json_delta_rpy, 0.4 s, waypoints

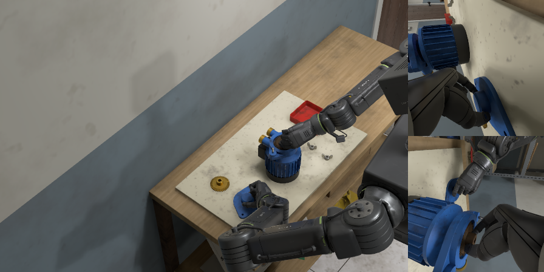R 477 -142 158, 76 -11 -64, 14 99 0, 9, tips 13 23 104, 13 52 106, 5 37 56, -8 34 51, -18 33 46. L 505 23 33, 78 13 -61, -15 99 2, 21, tips 14 -16 104, 14 -62 105, 5 -38 53, -9 -36 47, -18 -35 43. Base. Camera -163 1045 1623, 43 -53 -73, -82 -58 -6

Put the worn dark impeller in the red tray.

{"right": {"position": {"x": 0.0, "y": 0.0, "z": 20.0}, "grip": 0.00, "thumb": {"thumb_x": 0.9, "thumb_y": 13.5, "thumb_z": -3.8}, "index": {"index_x": 2.9, "index_y": -15.6, "index_z": -5.9}, "middle": {"middle_x": 0.0, "middle_y": 0.0, "middle_z": -3.3}, "ring": {"ring_x": -0.5, "ring_y": 0.5, "ring_z": -2.2}, "little": {"little_x": 0.0, "little_y": 1.0, "little_z": -2.8}}, "left": {"position": {"x": 0.7, "y": 0.7, "z": -0.4}, "rotation": {"roll": 0.2, "pitch": 0.0, "yaw": 0.0}, "grip": 0.28, "thumb": {"thumb_x": 0.2, "thumb_y": 1.4, "thumb_z": 0.0}, "index": {"index_x": 0.3, "index_y": -1.8, "index_z": 0.1}, "middle": {"middle_x": 0.0, "middle_y": 0.0, "middle_z": -0.1}, "ring": {"ring_x": 0.6, "ring_y": 1.4, "ring_z": 1.4}, "little": {"little_x": 0.6, "little_y": 0.9, "little_z": 0.9}}, "base": {"forward": 0.2, "left": -0.1, "turn_left": 0.0}}
